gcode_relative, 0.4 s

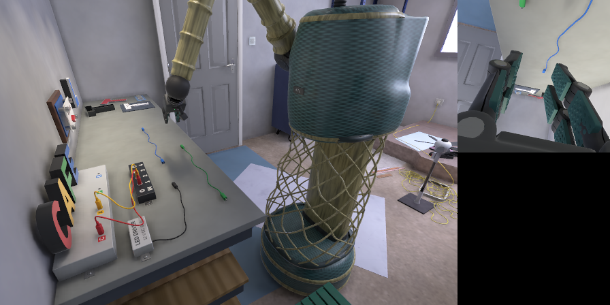R 671 -278 197, 2 -73 -68, 100 -1 5, 40. Base. Camera 865 716 516, -38 -80 -46, -90 44 -2

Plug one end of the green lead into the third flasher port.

G91 G1 X-32.8 Y-29.7 Z-81.2 A-15.5 B1.9 C1.5 S40.0
